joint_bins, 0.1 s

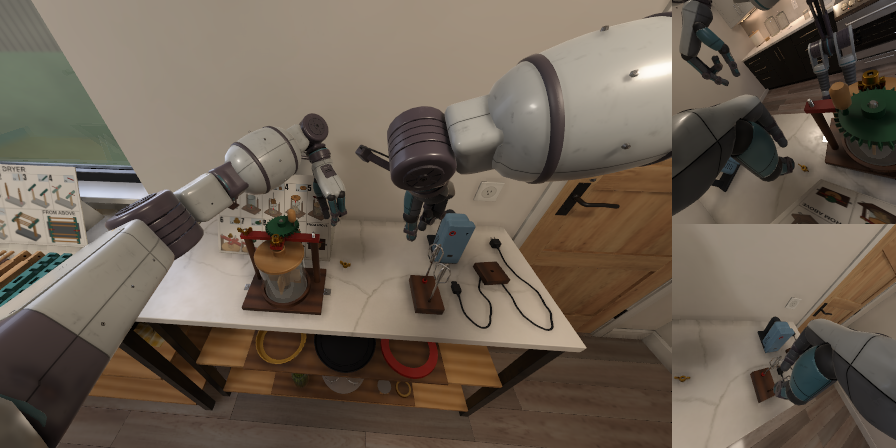R joints 133 40 -119 131 75 -93 132, 552 -153 318, 0 0 -100, 70 -71 0, 10, tips 21 36 154, 23 80 155, 9 54 93. L joints 84 22 -65 64 108 -106 -96, 714 58 209, -6 -4 -100, 79 61 -7, 10, tips 22 -37 153, 23 -79 155, 8 -54 93. Torso joints 548. Base. Head 4 41. Camera 141 5 676, 76 5 -65, 6 -100 0

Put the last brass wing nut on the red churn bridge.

128 128 128 128 128 128 128 22 128 128 128 128 128 128 128 128 128 133 125 114 124 134 127 114 21 128 128 128 128 128 128 128 128 128 128 128 128 128 128 128
